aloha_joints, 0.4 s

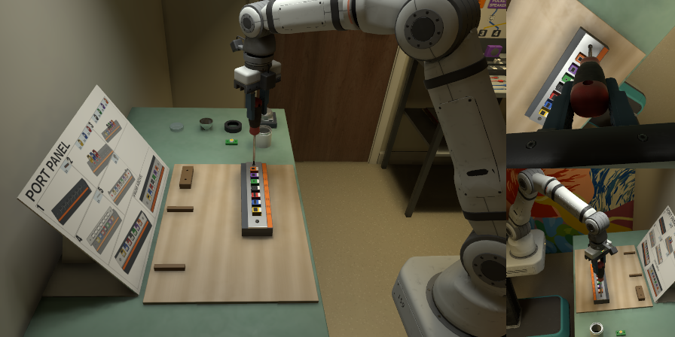R joints 47 29 78 0 73 4, 462 -433 215, -1 0 -100, -77 -63 1, 31. Torso joints 461. Base. Camera 529 409 674, -6 -80 -60, -100 5 3
[0.820, 0.510, 1.363, -0.006, 1.277, 0.067, 0.28, 0.461, 0.000, 0.000, 0.000]

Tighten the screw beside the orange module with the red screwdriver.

[0.818, 0.513, 1.366, -0.007, 1.271, 0.103, 0.24, 0.461, 0.000, 0.000, 0.000]
